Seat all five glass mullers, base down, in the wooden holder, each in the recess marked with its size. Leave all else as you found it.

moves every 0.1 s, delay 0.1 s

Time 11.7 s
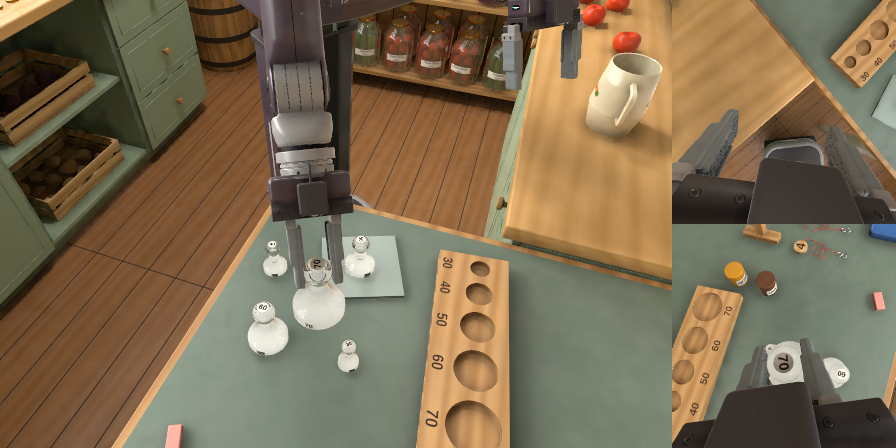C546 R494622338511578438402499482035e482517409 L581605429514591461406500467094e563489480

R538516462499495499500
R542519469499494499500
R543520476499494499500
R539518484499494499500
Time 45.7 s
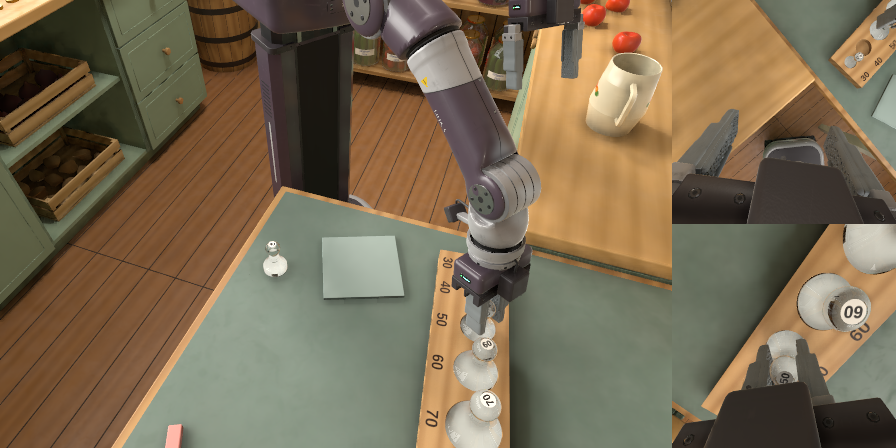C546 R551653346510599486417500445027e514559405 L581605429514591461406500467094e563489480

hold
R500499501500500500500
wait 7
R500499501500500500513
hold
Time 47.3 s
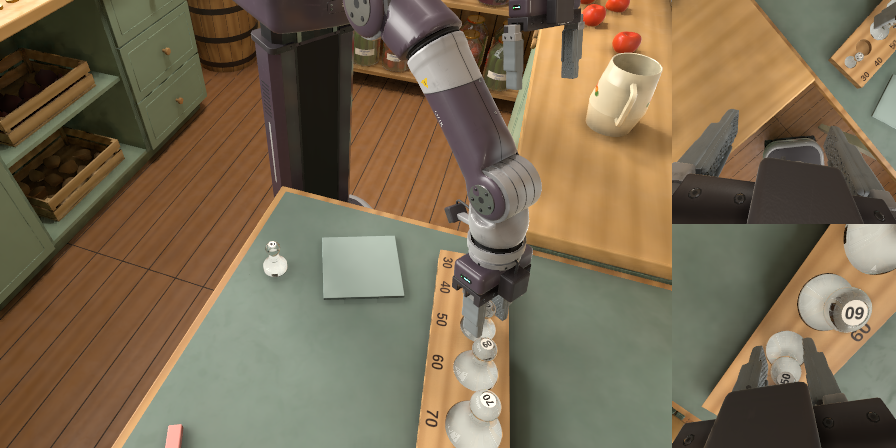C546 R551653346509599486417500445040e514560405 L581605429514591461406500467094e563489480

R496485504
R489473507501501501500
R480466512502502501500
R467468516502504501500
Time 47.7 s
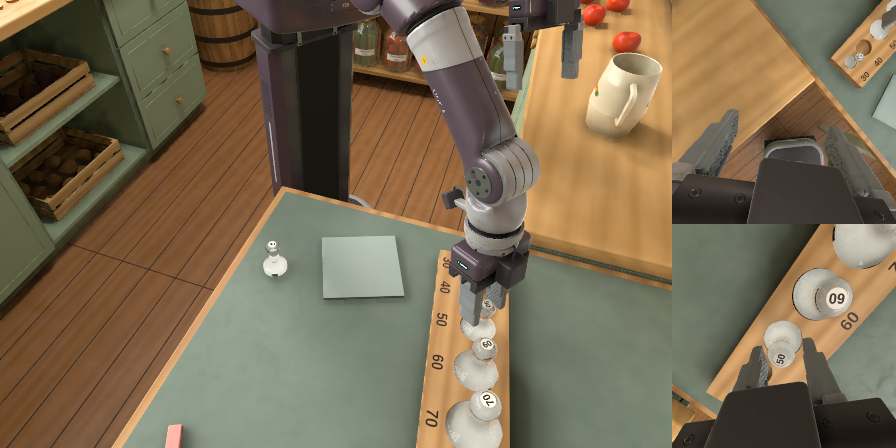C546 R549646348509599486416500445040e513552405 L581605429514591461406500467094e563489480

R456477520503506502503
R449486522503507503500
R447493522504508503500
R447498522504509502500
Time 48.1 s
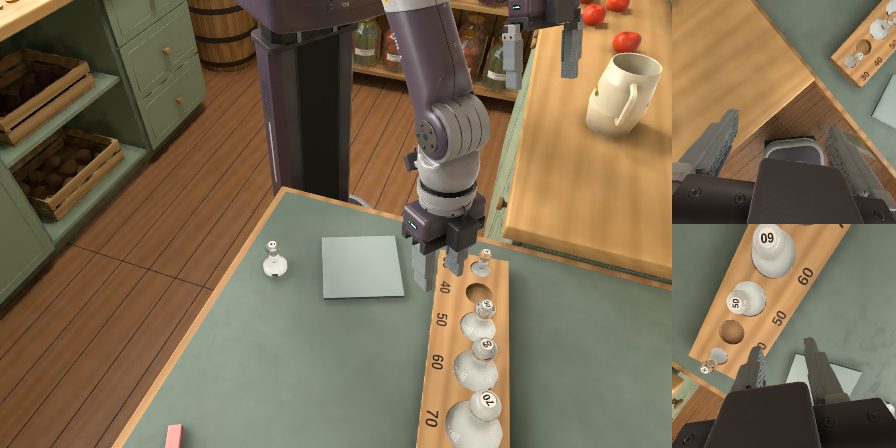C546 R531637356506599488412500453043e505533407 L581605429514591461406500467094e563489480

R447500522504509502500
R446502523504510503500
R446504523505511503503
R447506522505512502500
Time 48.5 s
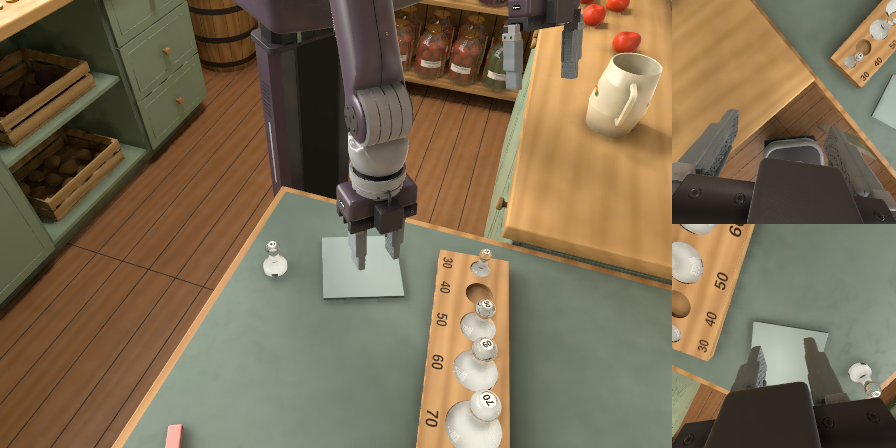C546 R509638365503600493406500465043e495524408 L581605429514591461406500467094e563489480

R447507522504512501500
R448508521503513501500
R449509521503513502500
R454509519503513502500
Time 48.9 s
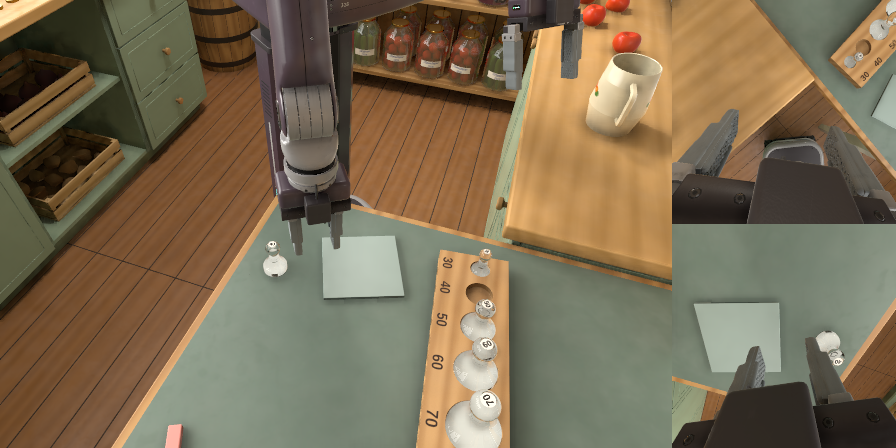C546 R488641373501600498402501482046e483522408 L581605429514591461406500467094e563489480

R461509517503512501503
R473509511501508501500
R483508508501505501500
R492504505
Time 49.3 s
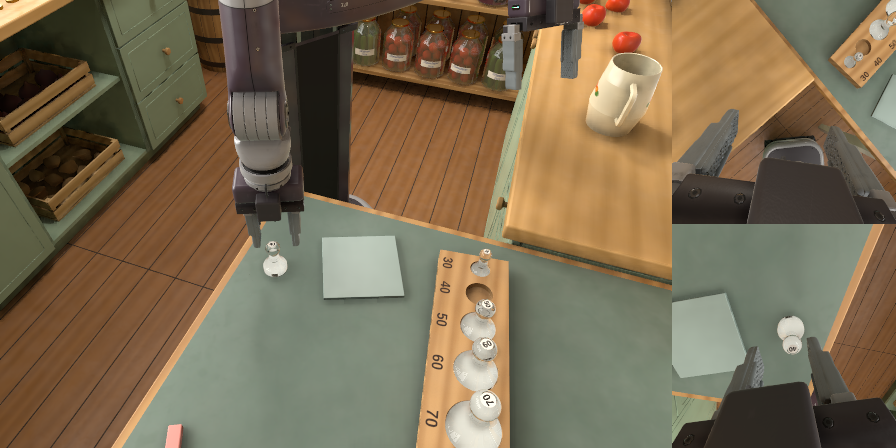C546 R474645379500600500400500496049e474523407 L581605429514591461406500467094e563489480

hold
R500499501
hold
hold
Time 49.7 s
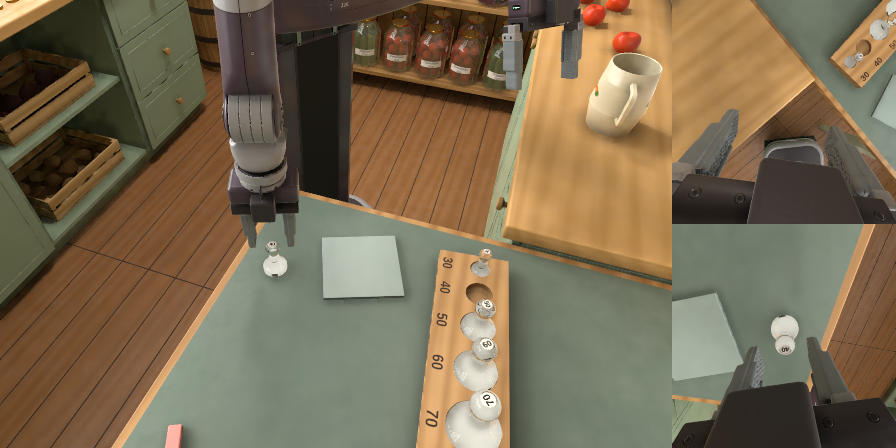C546 R473646379500600501400500497049e473524407 L581605429514591461406500467094e563489480

hold
R500506501
R500514502
R500521502
R500522502499501500500
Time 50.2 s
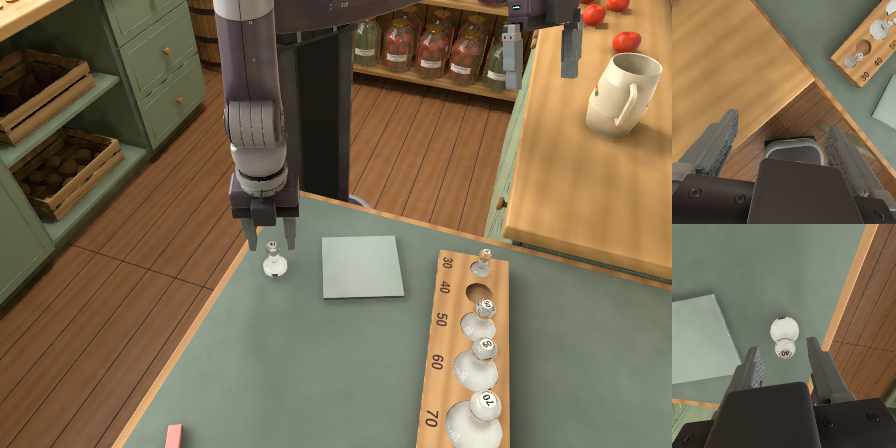C546 R473649379500600501400500497049e473526406 L581605429514591461406500467094e563489480

R500517501
R500510501
R500504501
hold
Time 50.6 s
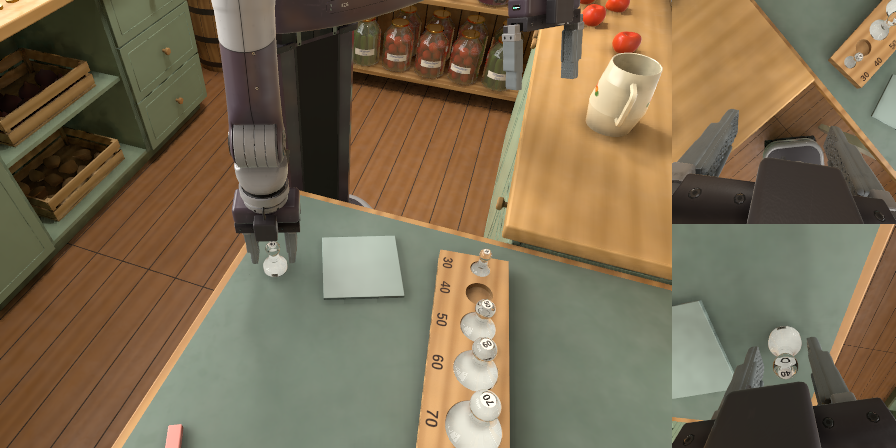C546 R473656379500600501400500498049e473533404 L581605429514591461406500467094e563489480

hold
R500499501500500500460
R500499501500500500460
R500499501500500500460
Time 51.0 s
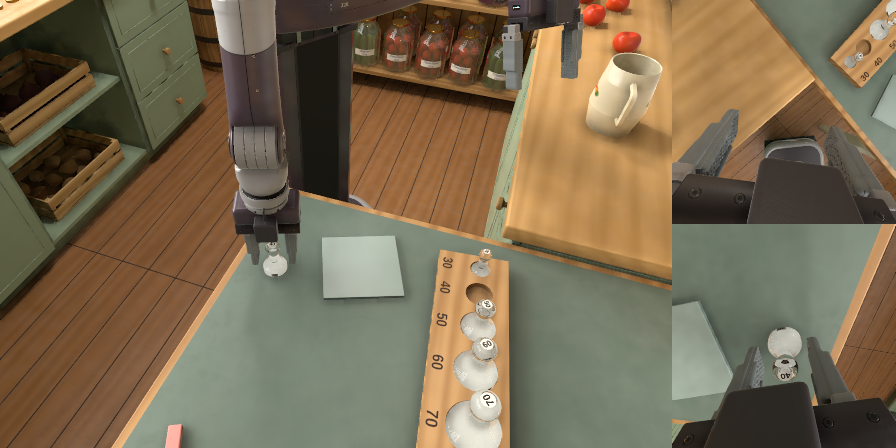C546 R473657380500600500400500498049e473533404 L581605429514591461406500467094e563489480

R500499501500500500477
hold
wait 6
R504493500500499500500
R511488499500497500500
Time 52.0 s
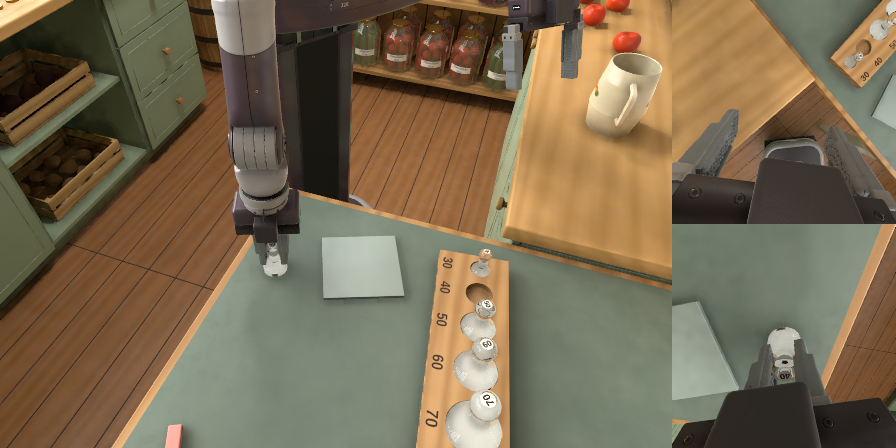C546 R473657380500600501400500498023e473533404 L581605429514591461406500467094e563489480

R524486496500492500500
R536487494500489500500
R546488492500486500500
R551489491500485499500
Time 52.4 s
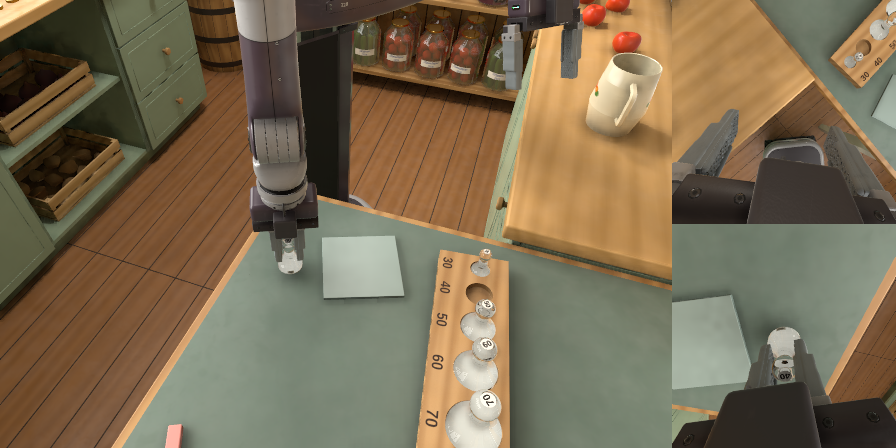C546 R481652378499600501401499488023e479530405 L581605429514591461406500467094e563489480

R552490491500486499500
R552491490500487499500
R552492491500487499500
R553493491500487499500
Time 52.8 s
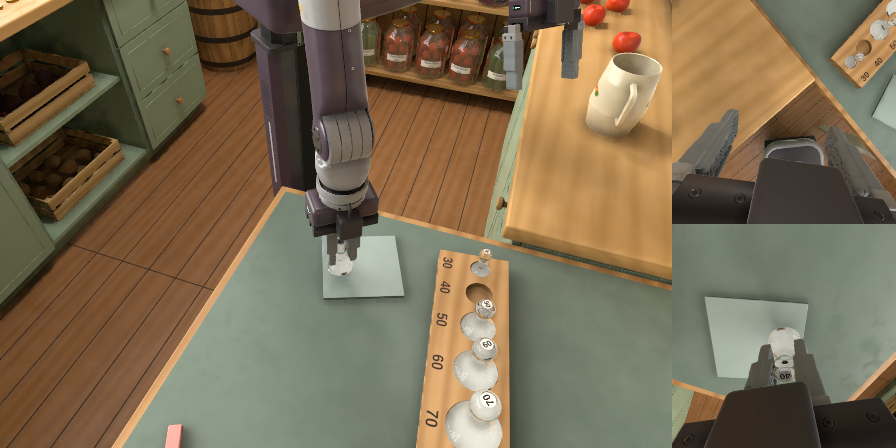C546 R500649374499600501404499471023e492530406 L581605429514591461406500467094e563489480

R553493491500488499500
R553494490500489499500
R553494490500490499500
R552496491500490499500
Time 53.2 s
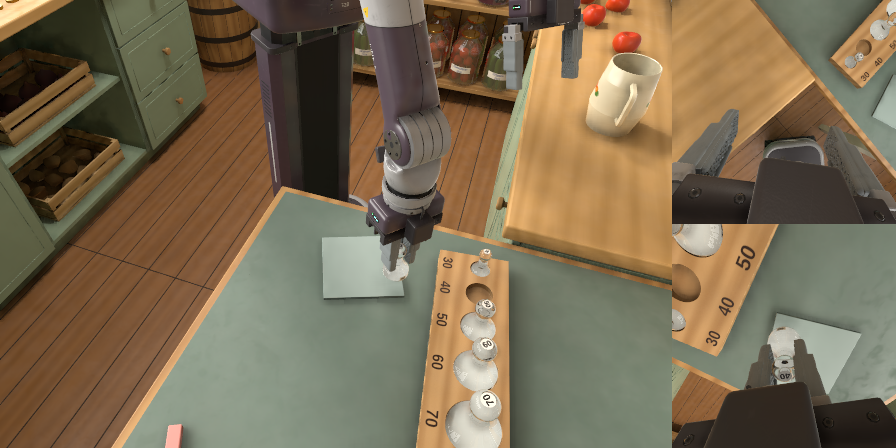C546 R524646369499600501412500453023e504534407 L581605429514591461406500467094e563489480

R550497491499491499500
R547498491499492499500
R539500493500494499500
R530503495500495499500
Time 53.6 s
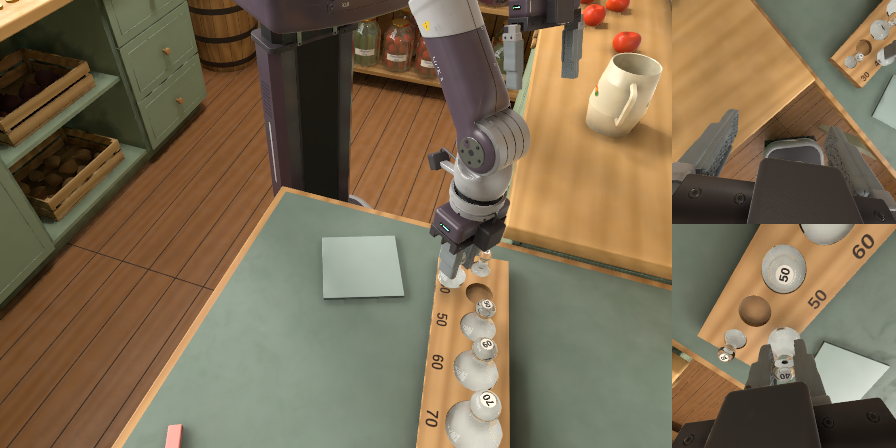C546 R545645365499600500418499442023e515542408 L581605429514591461406500467094e563489480

R519505496
R510506498
R503504500
hold
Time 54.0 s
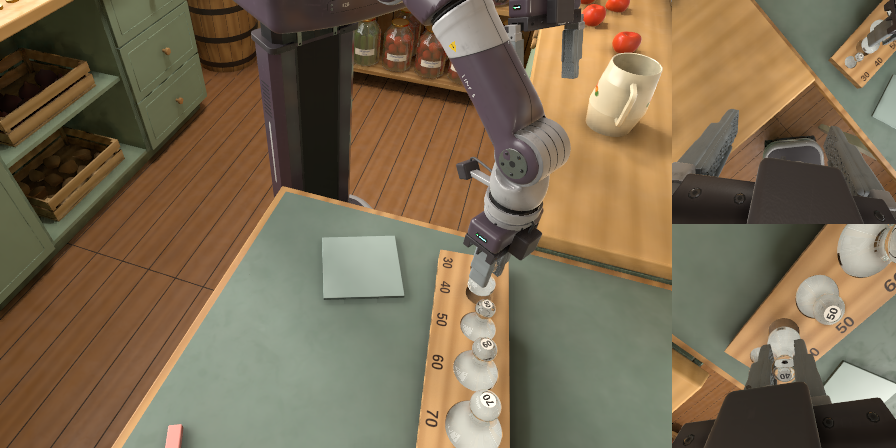C546 R554647363499600501421500439023e519551408 L581605429514591461406500467094e563489480

R499499501
hold
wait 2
R499500501
R499502500
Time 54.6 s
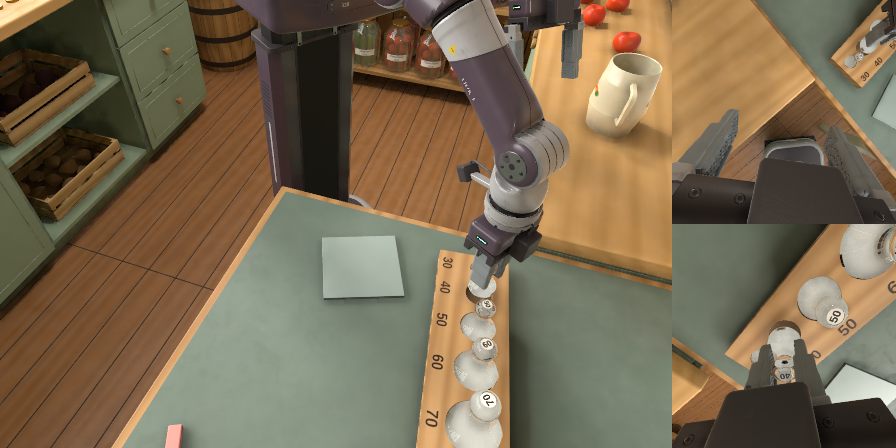C546 R554648363500600500421500439023e519551408 L581605429514591461406500467094e563489480

R499504499
R499504500e502504497
R500504501e502501497
R500504501
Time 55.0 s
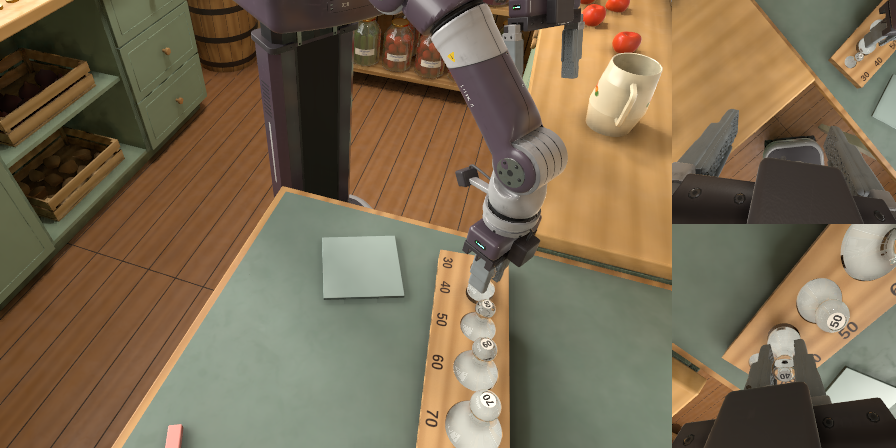C546 R554650362500600501421500439023e519553408 L581605429514591461406500467094e563489480

R499504501
R499503500
R499504501
R500504501
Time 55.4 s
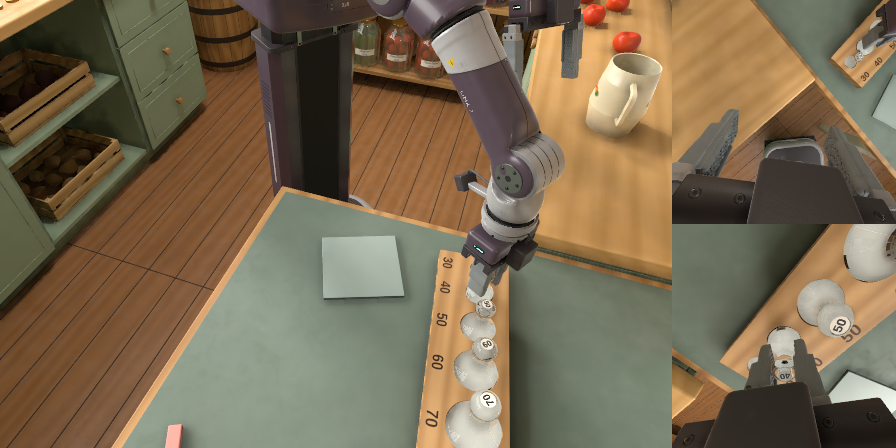C546 R554652362500600501421500439023e519554407 L581605429514591461406500467094e563489480

R500504501
R499504501
R499503501
hold
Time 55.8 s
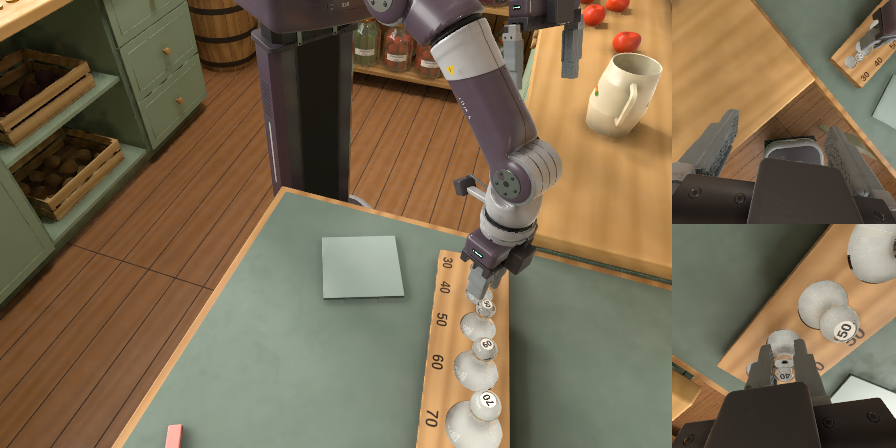C546 R554654362500600500421500439023e519556408 L581605429514591461406500467094e563489480

hold
R500499501
hold
hold
R499499501
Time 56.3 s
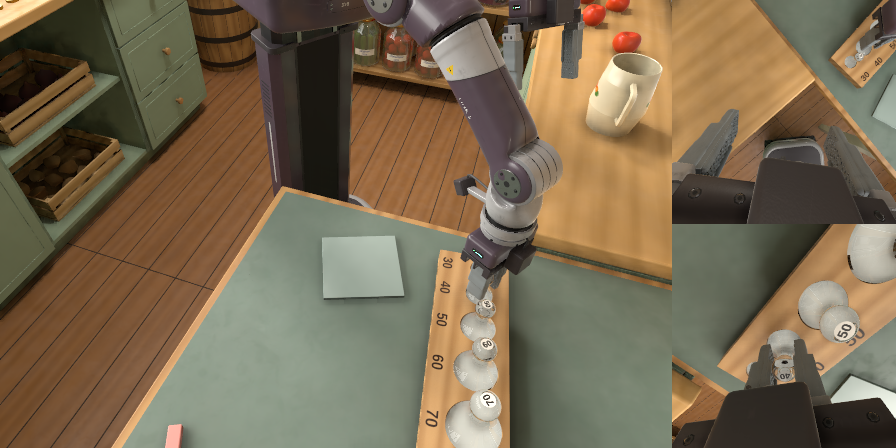C546 R554654362499600500421500439023e519557408 L581605429514591461406500467094e563489480

hold
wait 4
R500499501500500500513
hold
hold
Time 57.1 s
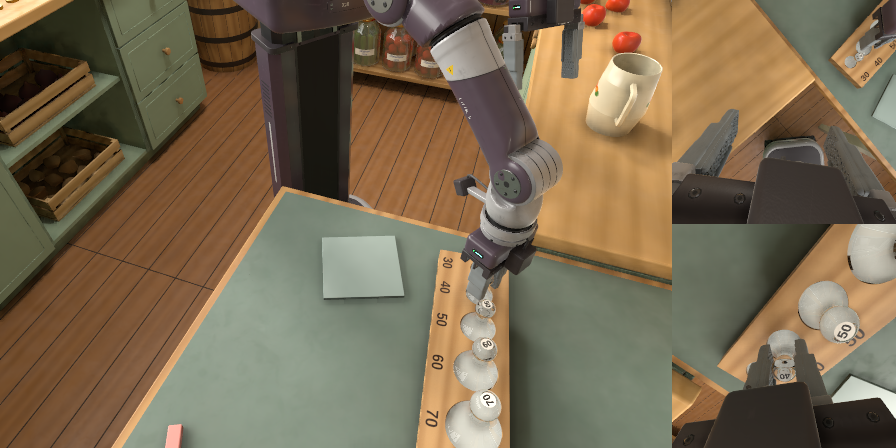C546 R554654362500600500421500439036e519557407 L581605429514591461406500467094e563489480

hold
R499495501
R498489502
R495478506
R490465513
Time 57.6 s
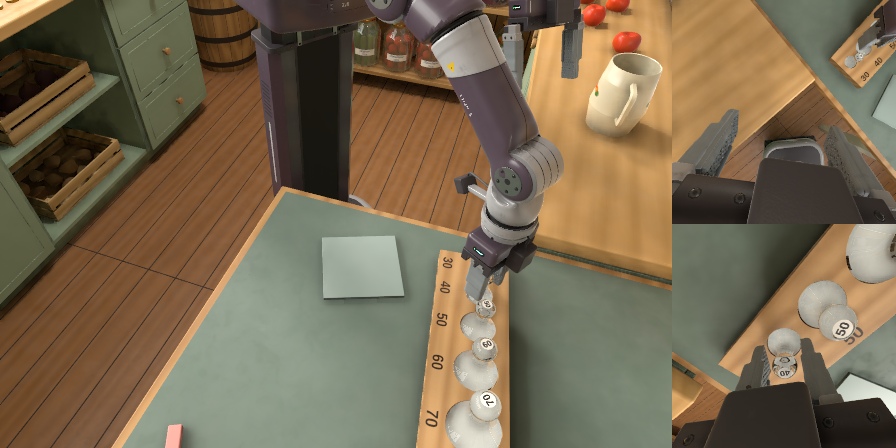C546 R554652362500600500421500439036e519554408 L581605429514591461406500467094e563489480

R483457521500500500515
R477456529
R474459532501500501515
R476463530501500501500
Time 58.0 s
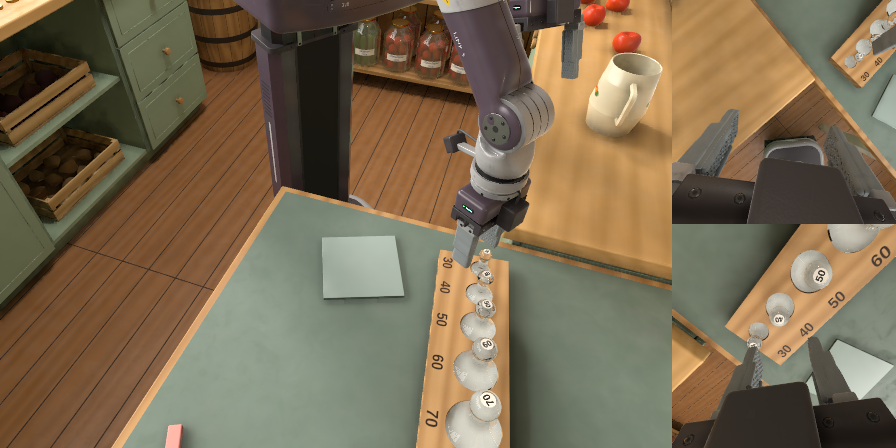C546 R548637370501600499421500438051e516532411 L581605429514591461406500467094e563489480

R482471524501500501504
R488479516
R493487509
hold
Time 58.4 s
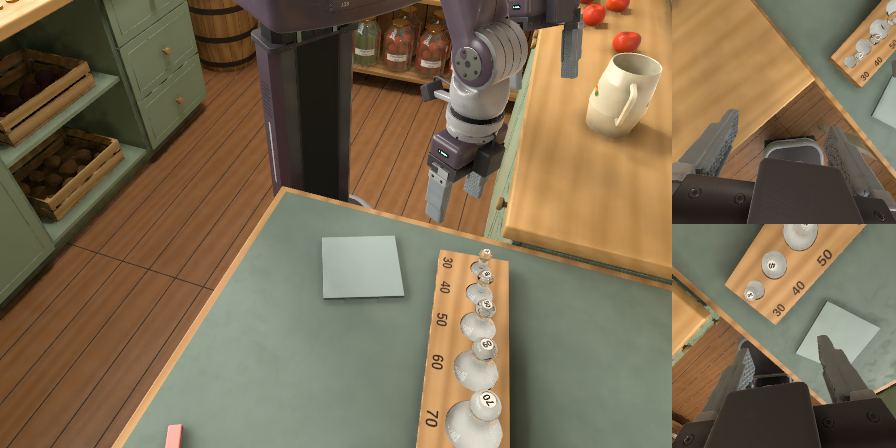C546 R541625379500600499421500438070e511516417 L581605429514591461406500467094e563489480

hold
hold
hold
hold
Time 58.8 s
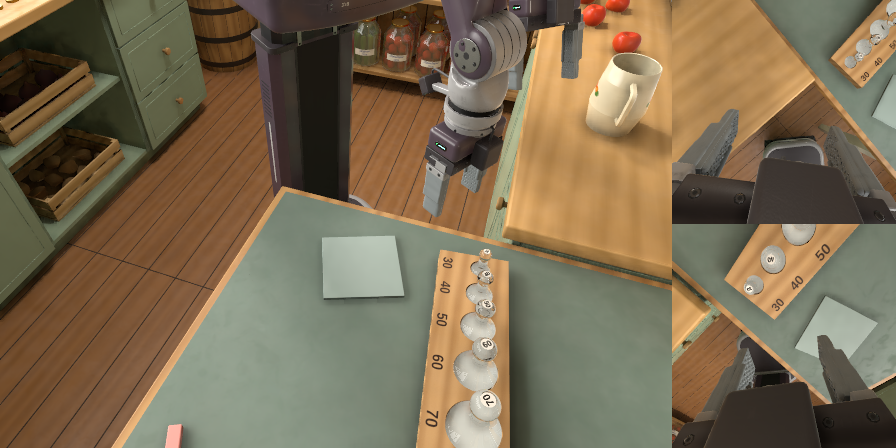C546 R540624380500600500421500438070e511515418 L581605429514591461406500467094e563489480

hold
hold
hold
hold
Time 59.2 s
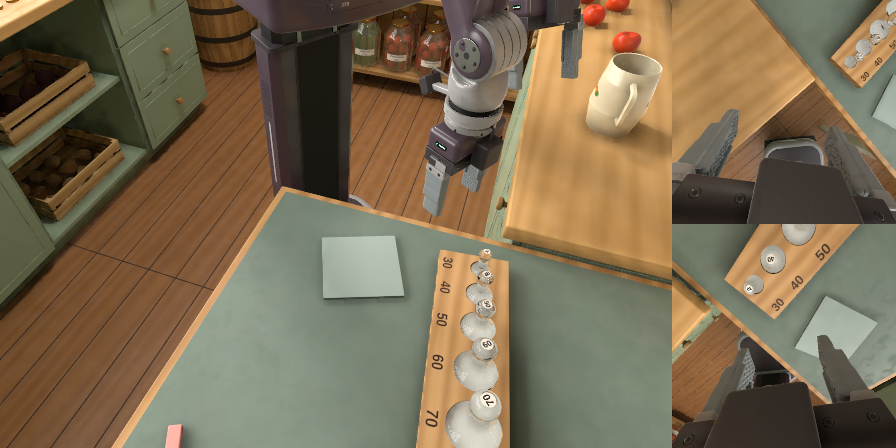C546 R540624380500600500421500438070e511515418 L581605429514591461406500467094e563489480

hold
hold
hold
hold
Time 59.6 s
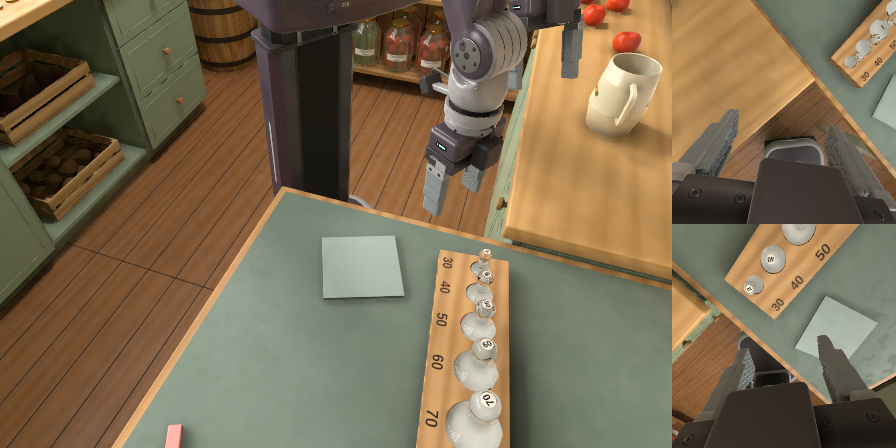C546 R540624380500600500421500438070e511515418 L581605429514591461406500467094e563489480

done
